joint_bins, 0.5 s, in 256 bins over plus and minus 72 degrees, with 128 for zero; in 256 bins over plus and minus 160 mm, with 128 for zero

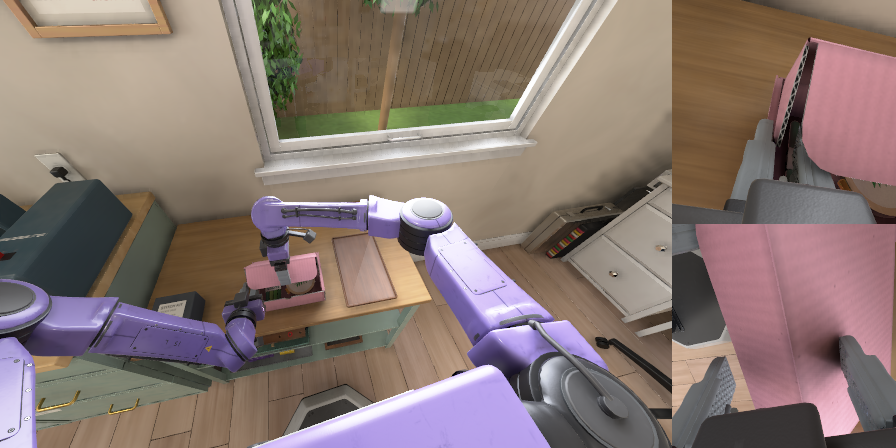R joints 85 9 85 75 -56 -103 13, 497 33 172, -10 1 -99, 99 -8 -10, 82. L joints 97 30 33 124 -157 -93 165, 492 146 118, 90 -5 -43, -5 -100 2, 18. Torso joints 756. Base. Camera 126 -21 750, 64 -18 -75, -26 -96 0

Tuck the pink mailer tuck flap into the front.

128 129 127 132 122 131 129 165 143 130 113 141 133 135 109 97 128 128 128 128
